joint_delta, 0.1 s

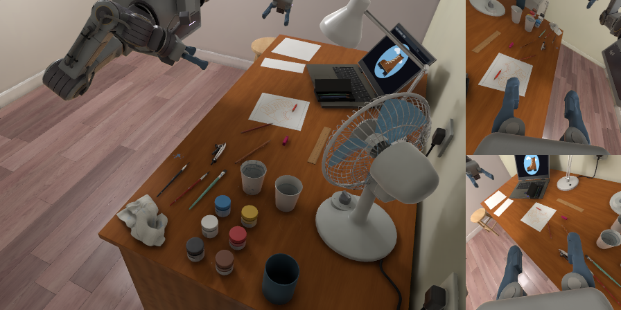R joints 162 105 69 138 74 -34 98, 294 -253 329, 50 66 -57, 79 -62 -3, 72. L joints 144 75 42 109 40 -58 74, 352 229 285, 0 -86 -51, -98 -11 18, 72. Torso joints 431. Base. Camera 740 -976 749, -31 67 -68, 90 43 1

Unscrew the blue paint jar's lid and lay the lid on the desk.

R500500501497503498496500 L497499501502495502504500 B499474500
